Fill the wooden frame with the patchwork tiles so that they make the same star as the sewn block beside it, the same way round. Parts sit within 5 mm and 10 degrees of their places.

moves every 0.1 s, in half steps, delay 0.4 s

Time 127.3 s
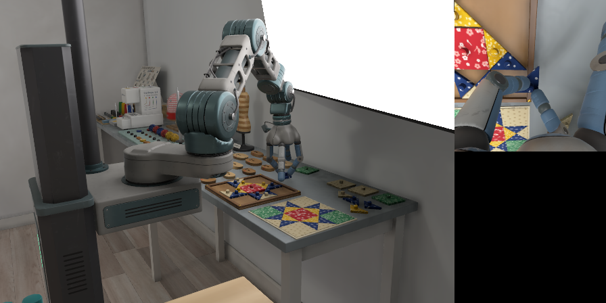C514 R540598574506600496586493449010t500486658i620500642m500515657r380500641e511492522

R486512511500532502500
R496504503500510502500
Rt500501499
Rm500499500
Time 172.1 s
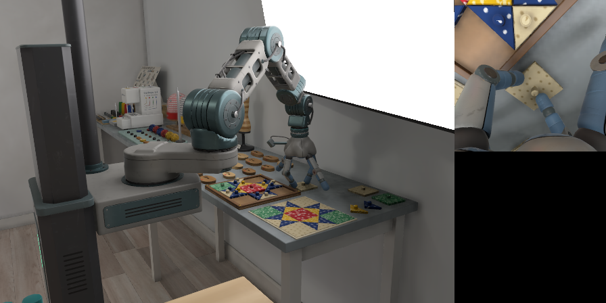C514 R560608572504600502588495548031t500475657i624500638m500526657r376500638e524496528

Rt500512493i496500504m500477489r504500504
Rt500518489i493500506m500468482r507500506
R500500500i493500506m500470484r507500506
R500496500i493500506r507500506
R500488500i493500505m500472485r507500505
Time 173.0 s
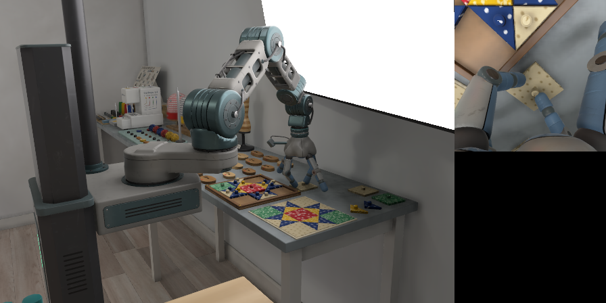C514 R560607572504600502588496548027t500477657i615500646m500524657r385500646e524495527

R442470466t500520489i498500501e462466461
R422484454i502500499r499500499e455466456
R408494445e450464455
R403498444e448464453
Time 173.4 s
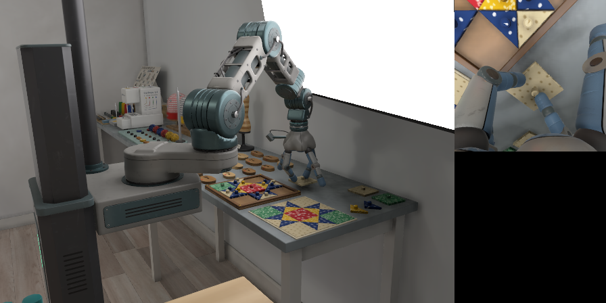C514 R558601571504600503588495548027t500477657i608500651m500524657r392500651e520490523

R401500442r502500501
R401500442r504500502
R403500442
R410502444r504500502
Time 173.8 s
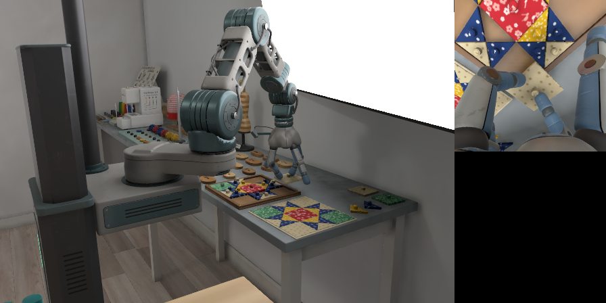C514 R538598559504600503588495548027t500477657i608500651m500524657r392500651e509482513

R419504451r504500502
R438512465r505500502
R459518477
R480514490r504500502
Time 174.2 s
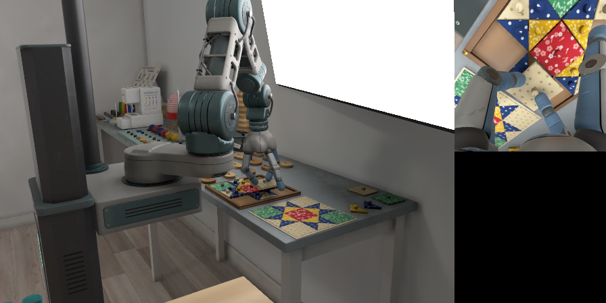C514 R520598549504600503588495548027t500477657i608500651m500524657r396500653e499476504

hold
R500500498
hold
hold
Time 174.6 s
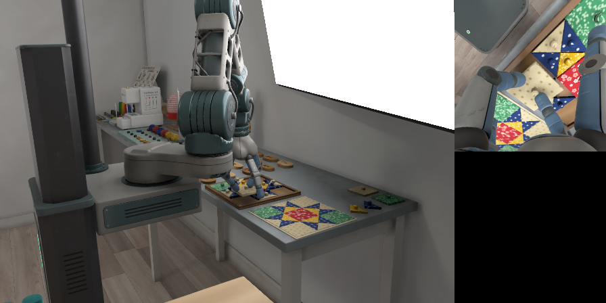C514 R508601542504600503588495548027t500477657i608500651m500524657r401500655e495475503

hold
R500510500500500502500
R498522500501500504500
R500524500
R500520500
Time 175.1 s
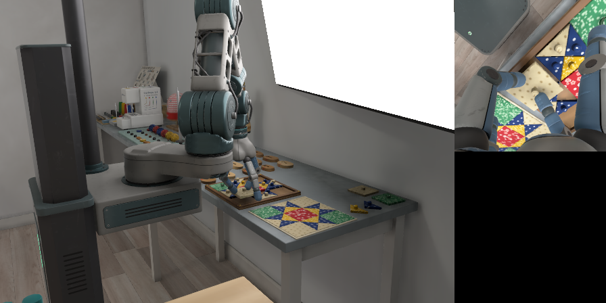C514 R508601541504600502588496548027t500477657i608500651m500524657r403500656e495475503

R500514500
R500508500
hold
hold
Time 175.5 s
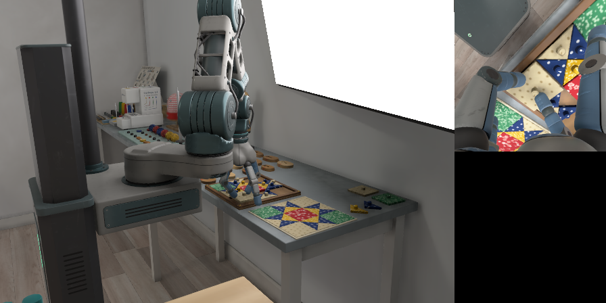C514 R508606541502600503588497548027t500477657i608500651m500524657r403500656e497477506

hold
hold
Rt500516492m500479490
Rt500505497m500493497
Rt500499500m500501500
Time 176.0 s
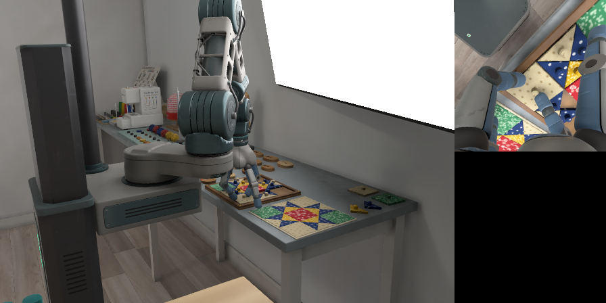C514 R508606541502600503588497548028t500477657i608500651m500524657r403500656e497477507

Rt500497500m500503500
Rm500503500
hold
Rt500497500i507500495r488500493
R500492500r483500490
R500480500r482500489
R506468497i506500495m500501501r484500488
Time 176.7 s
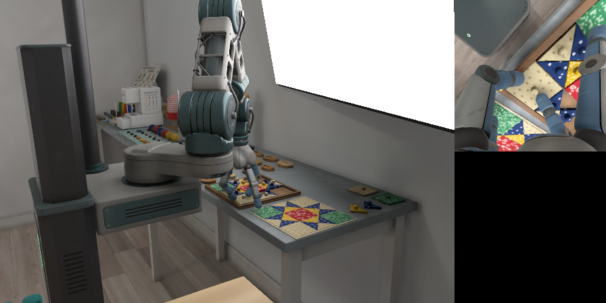C514 R508606541502600503588497548033t500474657i608500651m500527657r403500656e497477507

R511464496i506500495r489500491
R511476496i506500495r492500493
Ri506500495r496500497
Ri505500496
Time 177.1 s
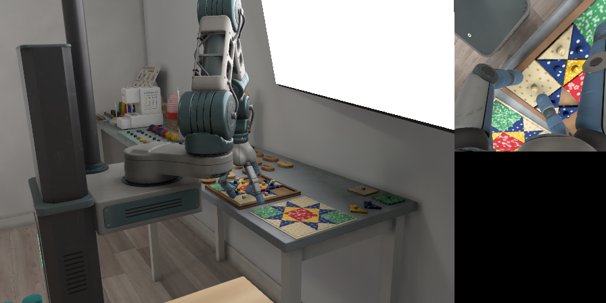C514 R509602541502600503588497548037t500472657i616500645m500528657r382500643e496476504

Rr499500499
R506498499t500505501m500494500
R535492491503510495500t500510501
R571488480506520489500t500505500m500494500
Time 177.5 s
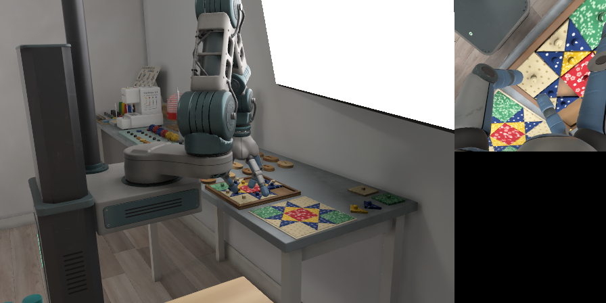C514 R510600541502600503588497548037t500472657i623500639m500528658r377500639e496474501

R602492470507530482500t500506500m500494500
R618496467506536478500t500504498m500496498
R623500464506538478500t500510496i498500502m500487494r502500502e526512485
R625500463504538477500t500504498i499500500m500494497r500500501e529520492
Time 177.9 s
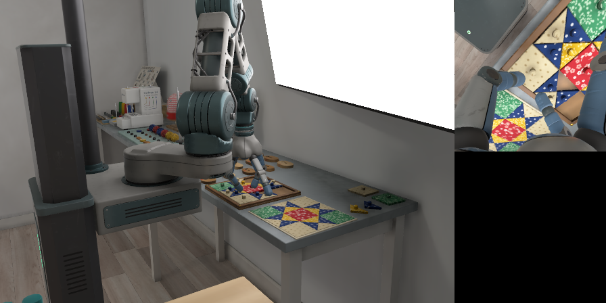C514 R520598538508600505592491539024t500479658i624500638m500522658r376500638e497474498

R627500463503538475500t500507497i497500503m500488495r503500503
R626500465501538475500t500509495i494500505m500485492r507500506
R626500467499538476500t500498501i501500499m500503502r499500499
R624500467497538474500t500492504i503500497m500511506
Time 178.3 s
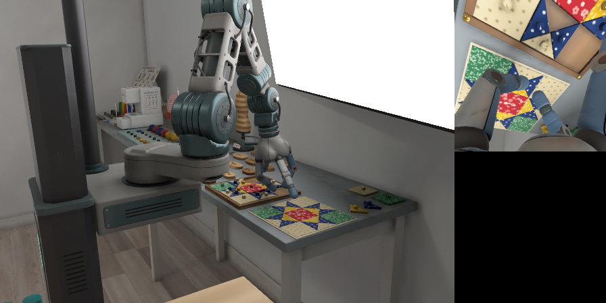C514 R547598530524597504596476512007t500487655i623500639m500513654r377500639e502476495

R617500471495538474500m500511506
R605502473495536476500
R584502481496528480500
R560500486495522487500
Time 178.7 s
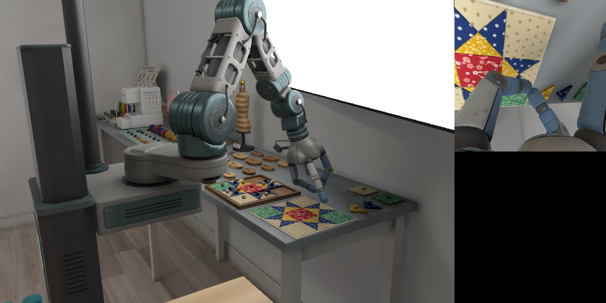C514 R570598524538592496592462489006t500487655i622500640m500511654r378500640e511481499

R531498494496512493500
hold
R500500500
hold
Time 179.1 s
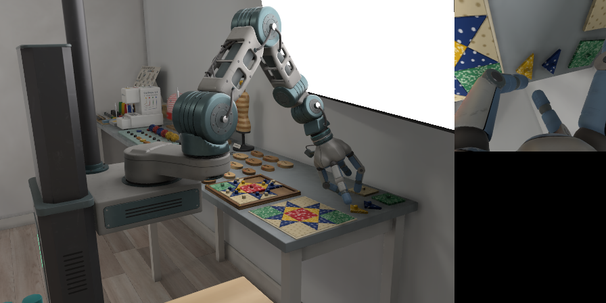C514 R590598518547586483581450471016t500483657i624500638m500517657r377500639e520487505

R504504499
R516518489
R529534480
R521534484
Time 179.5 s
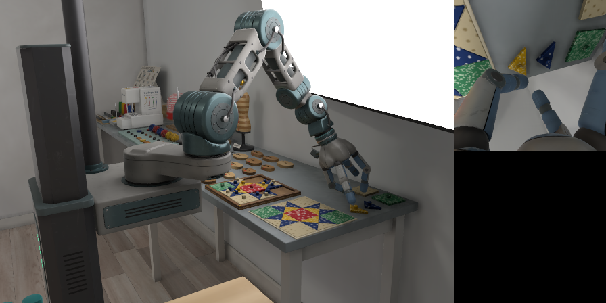C514 R590598518548586482581449471016t500483657i624500638m500517657r376500638e520488505

R507522496
R492508512
R485502525
R471500549
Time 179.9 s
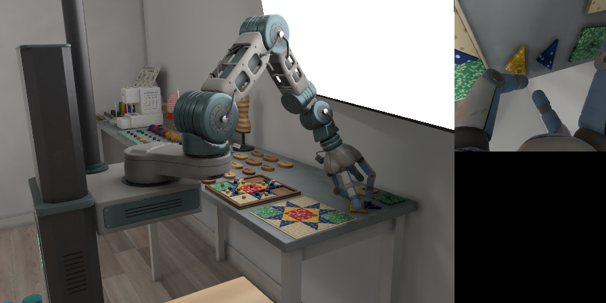C514 R594604515548586482581449471016t500483657i624500638m500517657r376500638e525492506

R459500571t500499501
R453500583500500498500t500498501e472504552
R453502583e469508549
R453502581
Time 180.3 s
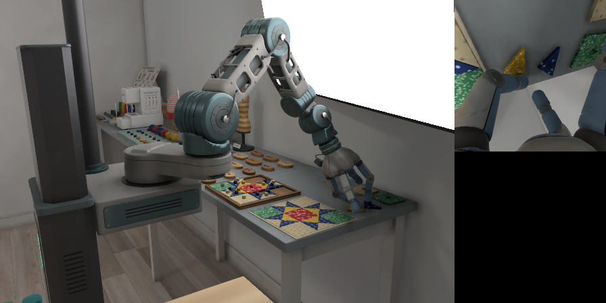C514 R590604523548586482581449471015t500483657i624500638m500517657r376500638e524492510

R455502580
R455502582
R455500580t500497501
R453500581
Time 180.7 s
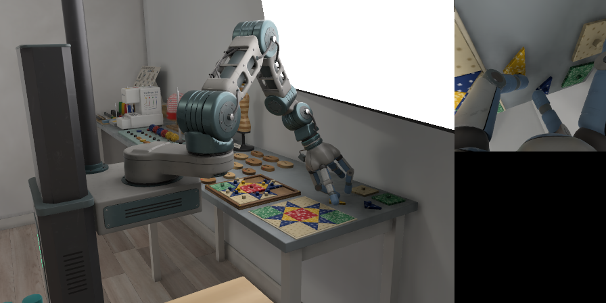C514 R581604538549585482580448471015t500483657i624500638m500517657r376500638e518493520

R453502583
R453502581
R455502580t500497501
R455500580
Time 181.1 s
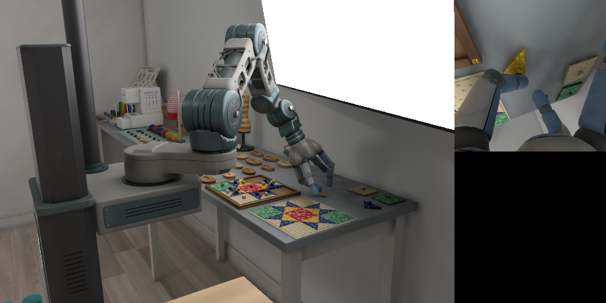C514 R571604555549586482580448471016t500483657i624500638m500517657r376500638e512494532

R456502578
R465502562
R476500543t500497502
R490494520
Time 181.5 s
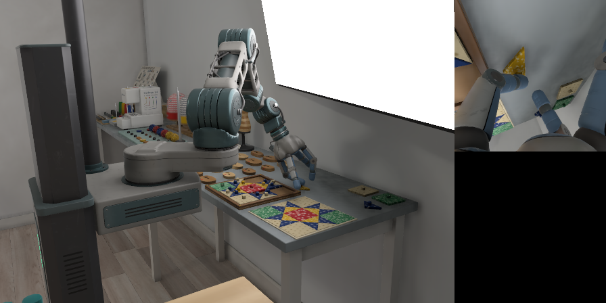C514 R561604572549586482580448471016t500482657i624500638m500517657r376500638e506497543

R499486506500498502500
R504486497504490507500t500499500
R503488495505478515500t500502499
R502490498507464525500
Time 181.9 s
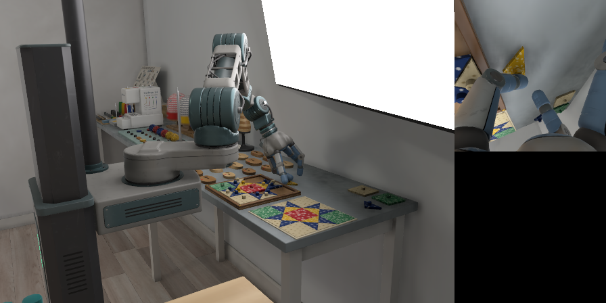C514 R555604582549586482580448471018t500481658i624500638m500517657r376500638e503499549

R498490502505452534500e534472432
R497490507502444542500e545484438
R496492509499440545500e550496455
R496496511497440545500
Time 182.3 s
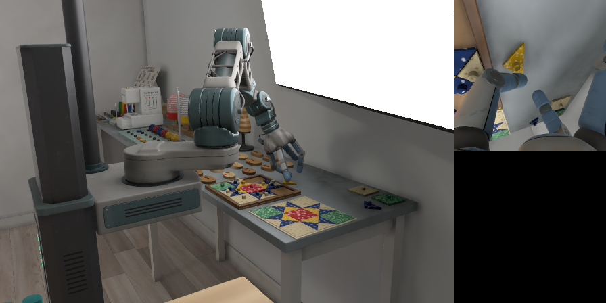C514 R555601582541591492589458483017t500481658i624500638m500517657r376500638e506494542

R494500511492444542500
R496500509490454534500
R497500507490464524500
R499500504494480513500
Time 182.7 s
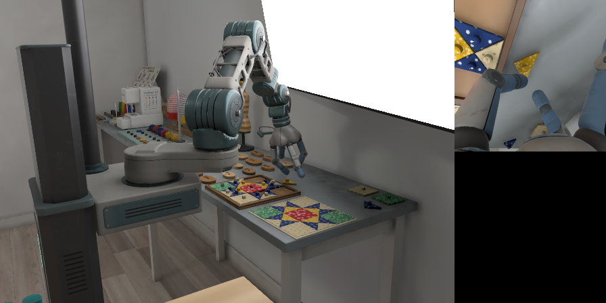C514 R553600584509600502596490528017t500482658i624500638m500517657r376500638e515493533

hold
hold
R496518499500500502500
R494534501500498502500
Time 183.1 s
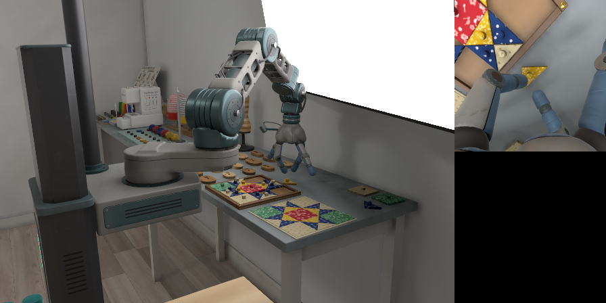C514 R552600585495600497588506548017t500482658i624500638m500517657r376500638e522497536

R496538501500498500500
R498530500
R500520498
R500512500
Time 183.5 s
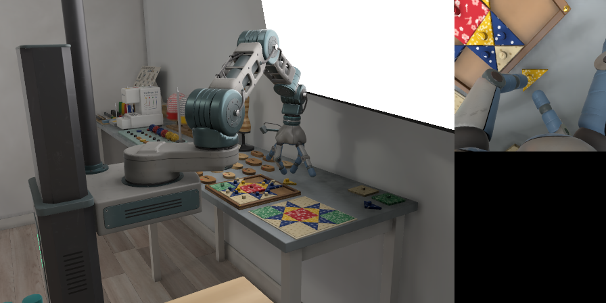C514 R551605585494600497587507549017t500482658i624500638m500517657r376500638e523499537

hold
hold
hold
Rt500505500m500495500
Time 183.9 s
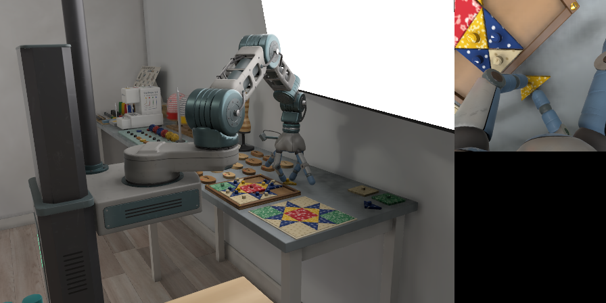C514 R551608585494600497587507549016t500482658i624500638m500517657r376500638e523501538

hold
Rt500506500m500495500
Rt500501500m500499500
Rt500501499i499500501m500499499r501500501
Ri498500502r502500502
R500502500i497500503
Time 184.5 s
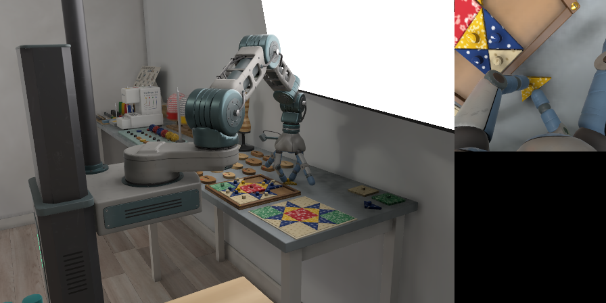C514 R551608585494600497587507549009t500486658i624500638m500514658r376500638e523501538

R500500500r502500502
R502494500
R500484500r500500499
R498472498i501500499r500500499
R495462495r501500500
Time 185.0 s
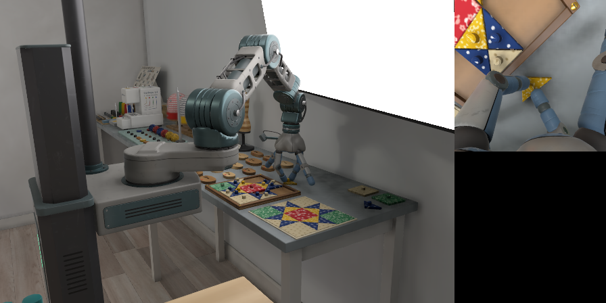C514 R551608585494600497587507549010t500486658i622500640m500515657r378500640e523501538

R484460483500486500500r501500501
R467466468498460500500i499500501r499500500
R452478452500432500500m500498499r500500501
R440488443500410500500e461470455
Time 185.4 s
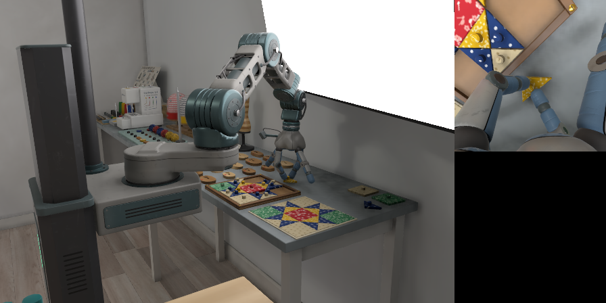C514 R551604585494600497587506549010t500486658i621500641m500515657r379500640e522498536

R434494433500400500500i500500499
R432498432498396500500i501500499r499500499
R434502435498396500500i500500499
R439504439498400500500i499500501
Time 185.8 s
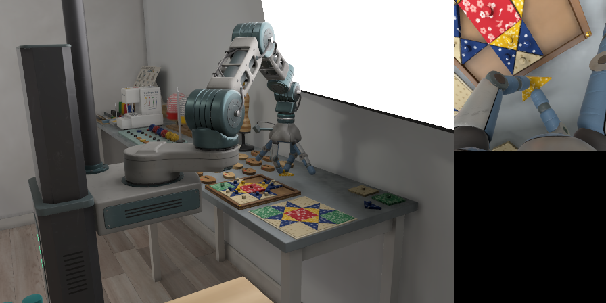C514 R542598576496600495557506582010t500486658i621500641m500515657r379500641e515490528

R451508448498412500500
R464516464498430502500
R480516481498456502500
R493508493500480500500
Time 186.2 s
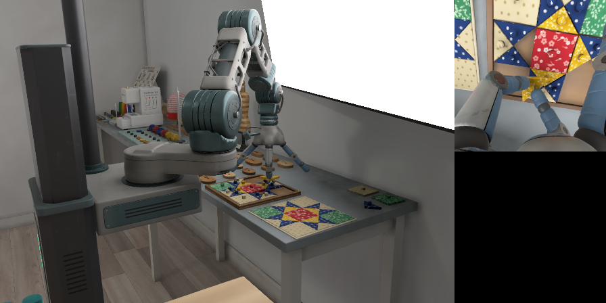C514 R528598562502600494486506599010t500486658i621500641m500515657r378500640e506483518

R500502498
hold
hold
hold
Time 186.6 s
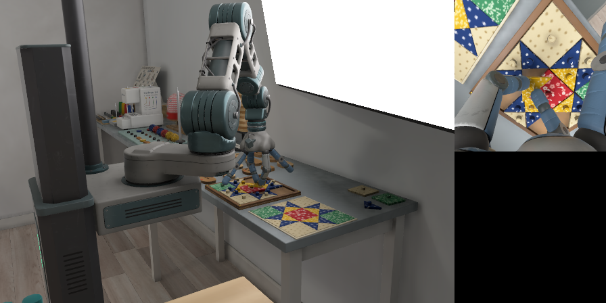C514 R523601557503600494453507588010t500486658i620500641m500515657r378500640e503482516

R500510498498502502500
R501520496
R501522496
R502518498
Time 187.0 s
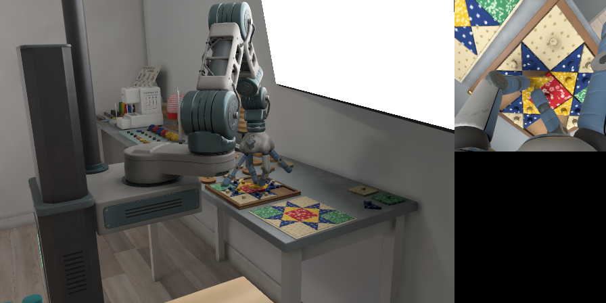C514 R523601557503600494452507587010t500486658i620500642m500515657r378500640e503482516

R500514498
R500508500
R500504500
hold
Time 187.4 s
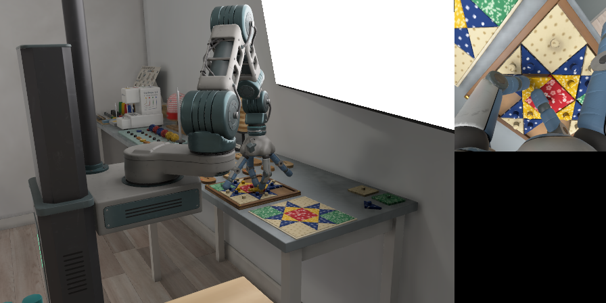C514 R523604556502600493452507588010t500486658i620500642m500515657r378500640e505484518

hold
hold
hold
hold
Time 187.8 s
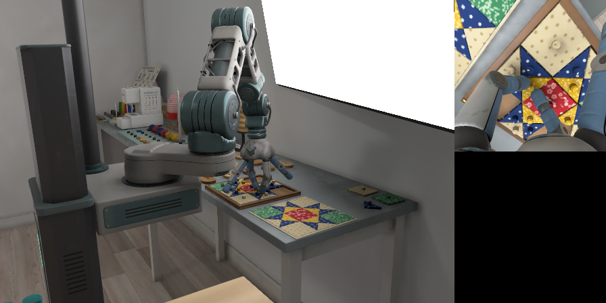C514 R523606556502600494453507588010t500486658i620500642m500515657r378500640e505484519

Rm500499500
Rt500499500m500499500
Rt500498500m500502500
Rt500497500m500503500
hold
Rt500498500i501500499r499500499
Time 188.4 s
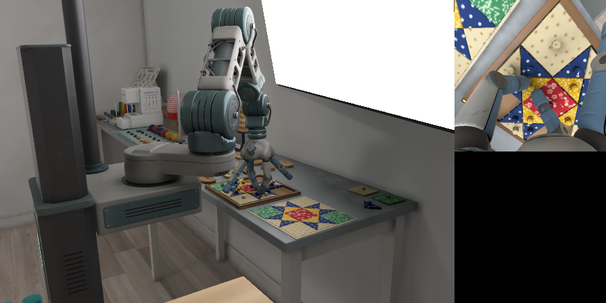C514 R523606556502600494453507588011t500485658i620500642m500515658r378500640e505484519

hold
hold
R500494500i501500499
R500484500
R504474499i502500499
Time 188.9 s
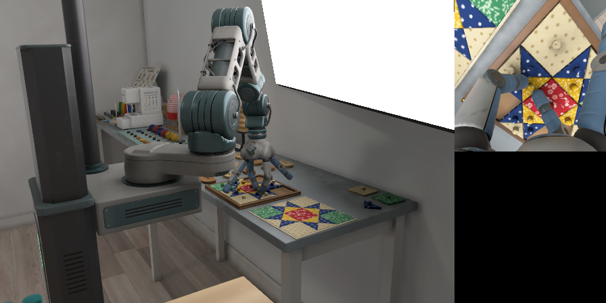C514 R523606556502600494453507588016t500482658i621500641m500517657r378500640e505484519

R509466496i502500498r499500499
R532466488505514503500e508490460
R560474476511538506500i501500499e524496446
R588486462520564506500r499500499
R609496454525584503500
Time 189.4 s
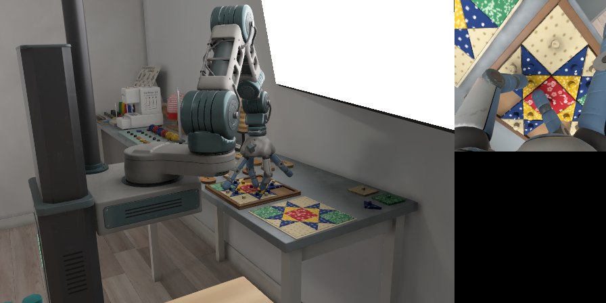C514 R524601556502600494453507588016t500482658i623500639m500518658r377500639e504482516

R619500450529596500500
R620500448532600496500
R619500450530600488500
R617500451527600482500
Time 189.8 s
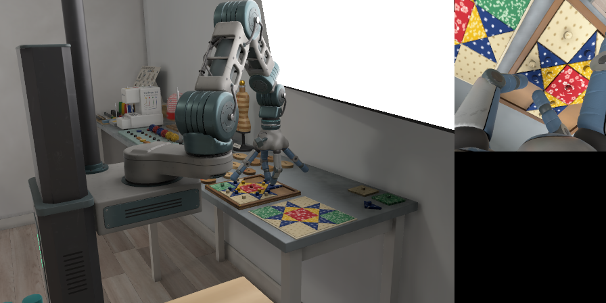C514 R541598549499600506493494600017t500482658i624500638m500518658r376500639e511482504

R617500453522600479500e510512478
R619500452519600474500
R614500457513598471500
R605502463508594470500
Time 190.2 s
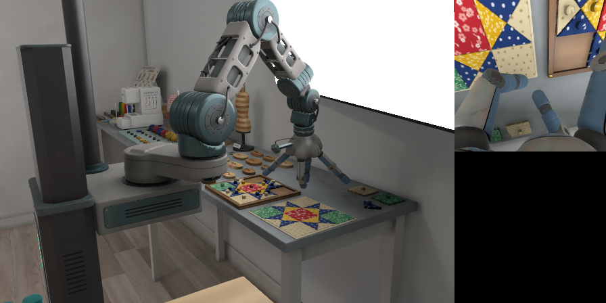C514 R567598539517596522559472575017t500482658i624500638m500518658r376500638e517483493

R588500472503584473500
R567498479500566478500
R542498488497544482500
hold
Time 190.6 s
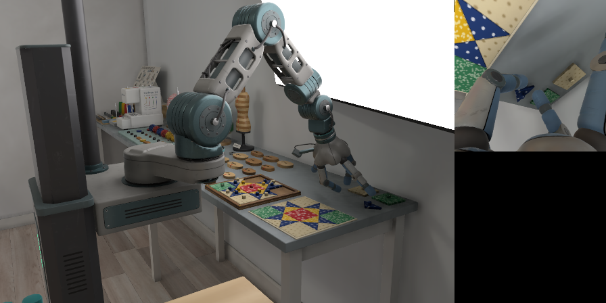C514 R592598529547588509587453516017t500482658i624500638m500518658r376500638e521487497

hold
hold
R500500502500500500500
hold
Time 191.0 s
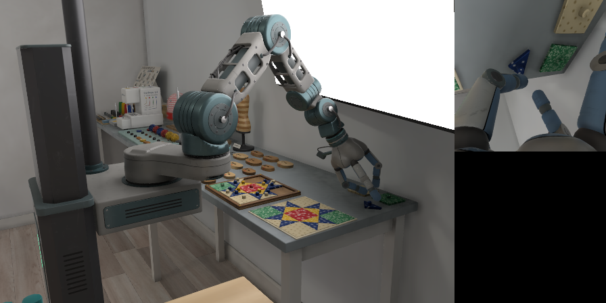C514 R602598525556582492581443487017t500482658i624500638m500518658r376500638e525491506

hold
hold
R517520493
R532538486
